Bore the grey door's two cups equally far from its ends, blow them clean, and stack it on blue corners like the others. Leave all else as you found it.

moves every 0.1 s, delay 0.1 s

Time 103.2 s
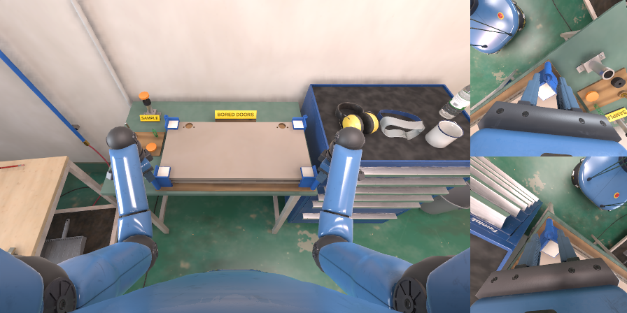C557 R581687348503600508431508428036e559652269 L417687348497600508432492573035e439652270 E500557

R493493499527495489500 L507492499527505511500
R492491498528494488504 L508491498528506511504
R491491498527492488500 L509491498527507512500
R489491499525491488506 L510492499526508512500
R488493498524491488500 L512493499524509512500
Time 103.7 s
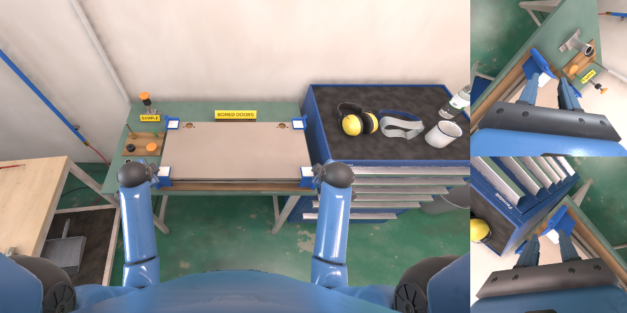C557 R577683349518583552446553435042e552655246 L422683349482583552446447566039e445655246 E500557

R487494498524490488500 L513494498523510512504
R486496497523489488500 L513496496523511512500
R485498495522489488504 L514497495522511512500
R485500494521489489500 L514500495521511511500
R485502495519489490500 L515502495520511510504
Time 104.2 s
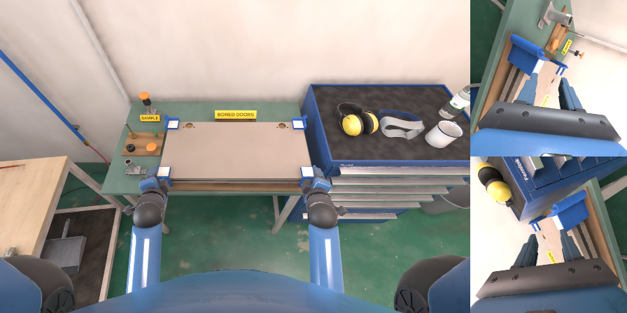C557 R570681346520549585473586457046e550651218 L429681347481549585473414543043e448651219 E500557

R485504496517490492500 L514504495517509509500
R485504496516491493500 L513505496515508507500
R489503497512493494504 L511504496514508506500
R495502498506497497500 L509504495512507505500
L509504496511506504500
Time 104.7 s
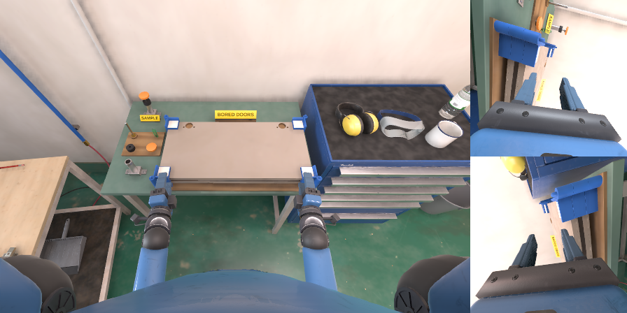C557 R563683343510521597491598480050e549648210 L436683343491519598492402518047e448648210 E500557

R500499500 L507503497508504503500
hold
hold
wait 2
B500500501
B497499507
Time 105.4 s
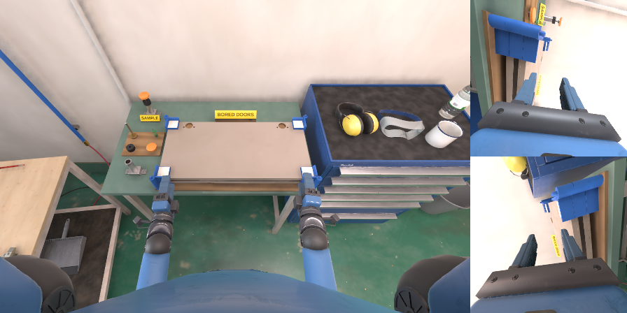C557 R563683343510520597491598480050e549648210 L438684342495509599496400509047e449648210 E500557

B492497517
B487495529
B483493540
L501498497 B479491549
B475489558
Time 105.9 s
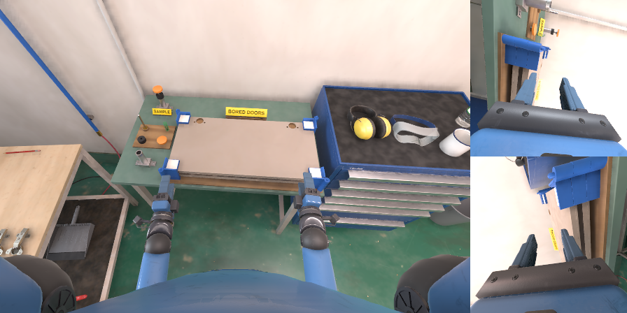C557 R563683343510521597491598480050e549648209 L438684342495510599496401509047e449648210 E500557

B472488565
B471487570
B470486573
B468486575
B468486575
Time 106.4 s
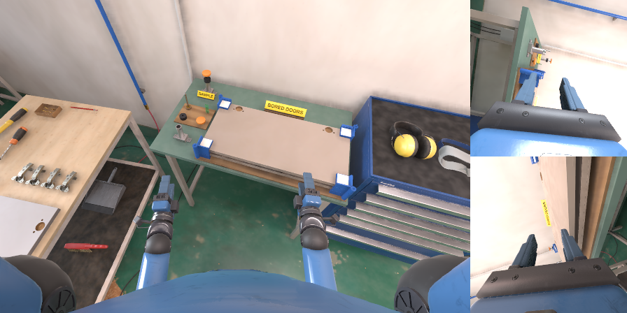C557 R563683343510520597491598480050e551648209 L438684342495509599496400509047e450648207 E500557

B469486574
B471486571
B473488566
B476489558
B479491550
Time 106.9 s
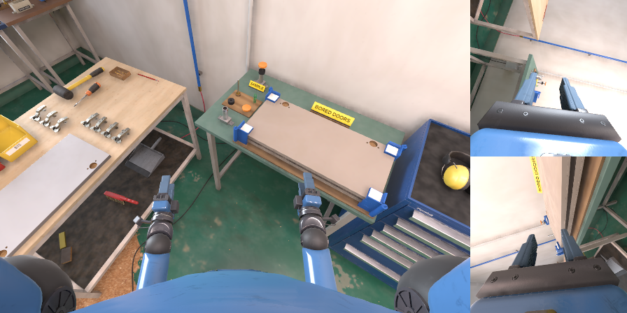C557 R563683344510520597491598481050e549648211 L438684343495509599496400509047e449648211 E500557

B482493541
B487495531
B492497519
B497499508
B497501506
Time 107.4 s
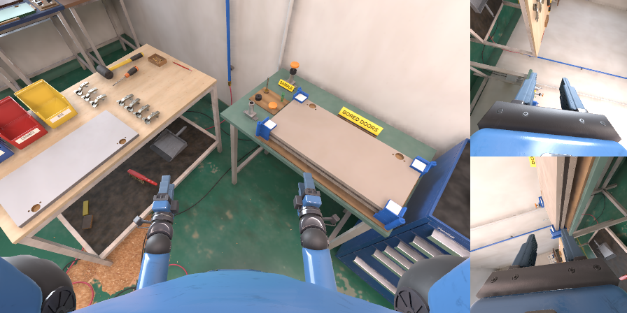C557 R563682344510520597491598481050e549648211 L438684343495509599496400509047e449648211 E500557

B494503514
B489505527
B484507538
B478508547
B474509556
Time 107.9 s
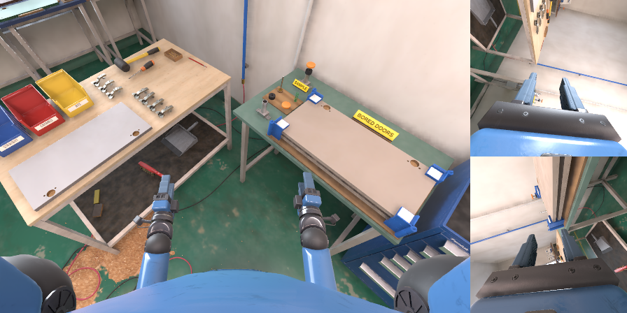C558 R562683343510521597491598480050e549648209 L438684342495510599497401510047e448648209 E500557

B472510563
B471511569
B469511572
B467511575
B467512575
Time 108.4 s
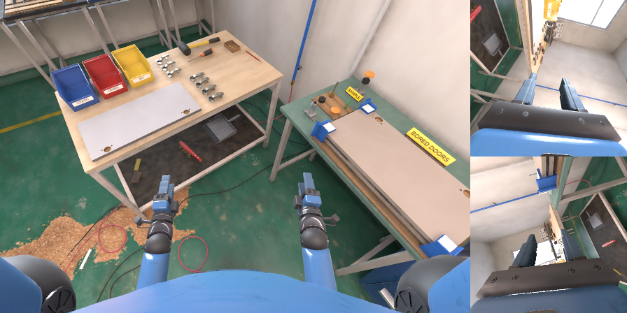C557 R563683343510521597491598480050e549648210 L438684342495510599496401509047e449648210 E500557

B468512574
B470511571
B472510566
L502500501500500500500 B474509560
B478508552
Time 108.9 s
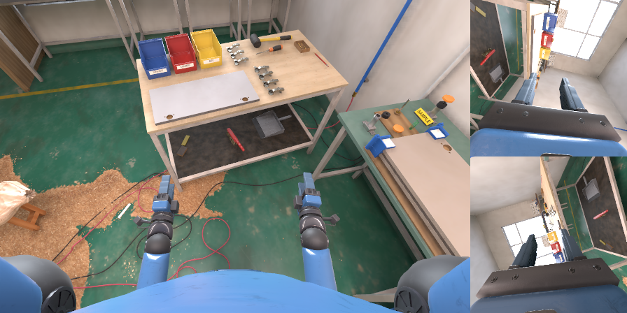C557 R563683344510520597491598481050e550648210 L438684342495509599496400509047e449648208 E500557

B482507543
B486506532
B491504521
B496502510
B499502506
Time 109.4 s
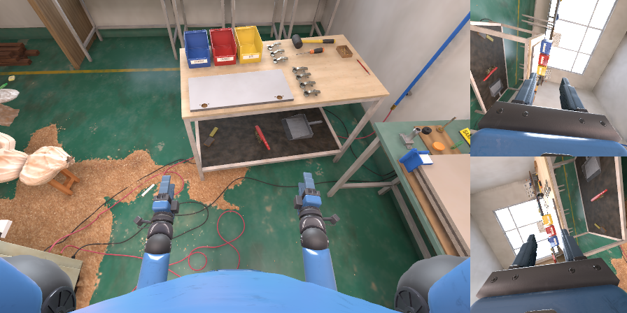C557 R563682344510520597491598481050e550648211 L438684343495509599496400509047e449648211 E500557

B498505513
B496510524
B493516535
B490521546
L496500498 B488524555
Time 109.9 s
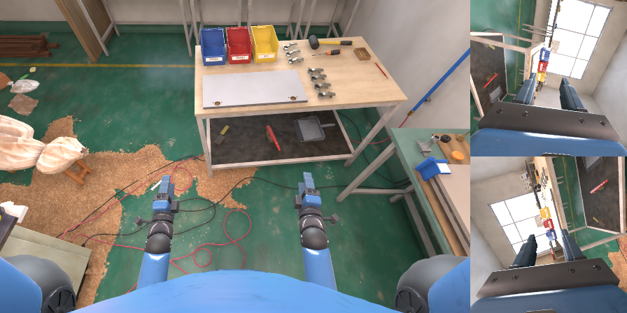C557 R562683343510521597491598480050e547648209 L437684342495510599497400509047e447648210 E500557

B487526562
B486528568
B485530572
B485531575
B485531576
